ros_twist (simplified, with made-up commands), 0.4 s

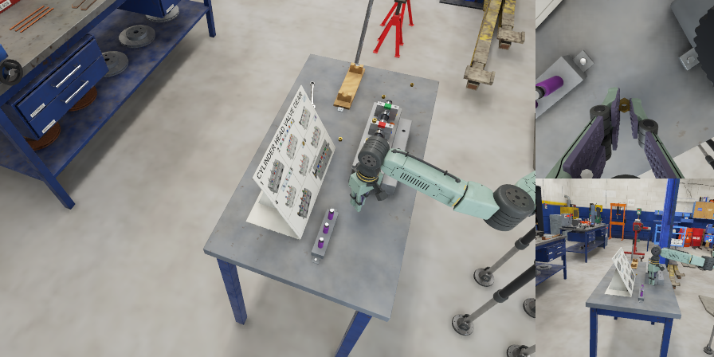R 693 411 67, 0 0 -100, -39 -92 0, 11. Base. Camera 499 1117 1107, 38 -47 -80, -80 -60 -3

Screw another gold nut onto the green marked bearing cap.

twist: {linear: {x: 0.003, y: -0.014, z: 0.206}, angular: {x: 0.00, y: -0.01, z: 0.11}}
gripper: {position: 0.007}
cmd_vel: {linear: {x: 0.000, y: 0.000}, angular: {z: 0.000}}
